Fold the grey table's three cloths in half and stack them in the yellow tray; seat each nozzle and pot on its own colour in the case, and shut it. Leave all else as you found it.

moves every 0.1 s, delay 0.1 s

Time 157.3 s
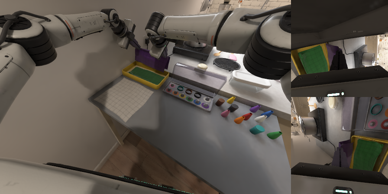C548 R528569393531567567452572450002e552516288 L487568420538568562540427555002e430523310 E510548

R501505502 L501505502501500500500
R501503501 L501503501
L500502500
hold
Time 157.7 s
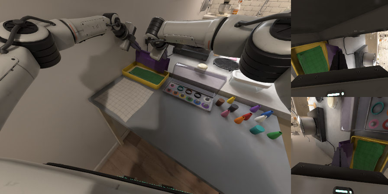C548 R528571394530567568452572450002e552517288 L487570421538568563540426555002e431524310 E510548

hold
hold
hold
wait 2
R500502500 L500501500
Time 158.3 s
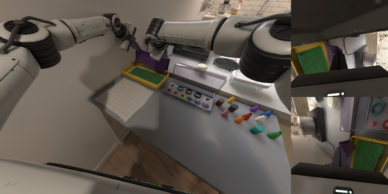C548 R528571394531567568452572450002e552517288 L487570421538568563540426555002e431524310 E510548

R500504500 L500503500
R500507499 L499507500
R499509498 L499510499
R499511498 L498512498499500500500
